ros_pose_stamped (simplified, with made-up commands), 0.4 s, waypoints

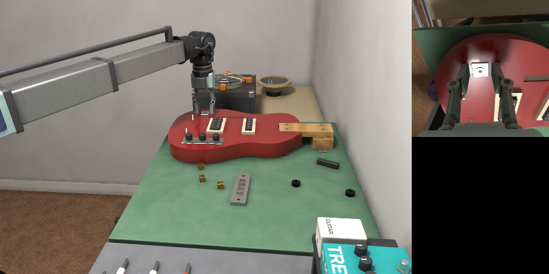R 821 -501 66, 0 0 -100, 0 -100 0, 36. Base. Camera -322 -708 526, 88 16 -44, 16 -99 -5
pose: {position: {x: 0.8208, y: -0.5013, z: 0.0658}, orientation: {x: 1.000, y: -0.001, z: 0.002, w: 0.002}}
gripper: {position: 0.0360}
base: {forward: 0.0000, left: 0.0000, turn_left: 0.000}

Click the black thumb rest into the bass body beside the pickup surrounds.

pose: {position: {x: 0.8192, y: -0.5025, z: 0.0757}, orientation: {x: 1.000, y: -0.001, z: 0.001, w: 0.001}}
gripper: {position: 0.0359}
